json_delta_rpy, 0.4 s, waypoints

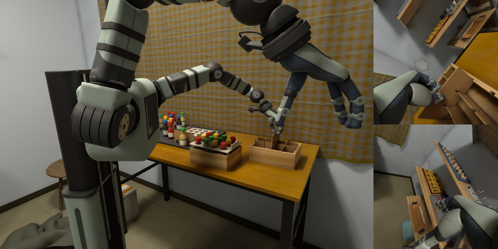R 470 -306 379, 0 0 -100, 100 0 0, 81, tips 13 -10 103, 18 89 104, 3 90 105, -11 90 102. L 627 386 135, 6 -3 -100, -84 54 -6, 0, tips 13 -34 105, 20 -46 105, 6 -45 106, -8 -36 47. Base. Camera 310 -656 472, -11 96 -27, 99 10 -4

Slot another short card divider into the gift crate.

{"right": {"position": {"x": 0.0, "y": -0.1, "z": -0.1}, "rotation": {"roll": 0.0, "pitch": -0.1, "yaw": 0.0}}, "left": {"position": {"x": -0.2, "y": 0.7, "z": -34.5}, "thumb": {"thumb_x": 0.8, "thumb_y": -9.2, "thumb_z": -3.1}, "index": {"index_x": -0.9, "index_y": 4.1, "index_z": -1.4}, "middle": {"middle_x": -0.6, "middle_y": 5.2, "middle_z": -2.4}, "ring": {"ring_x": 0.0, "ring_y": 0.0, "ring_z": -0.1}}, "base": {"forward": -0.1, "left": 0.0, "turn_left": 0.0}}
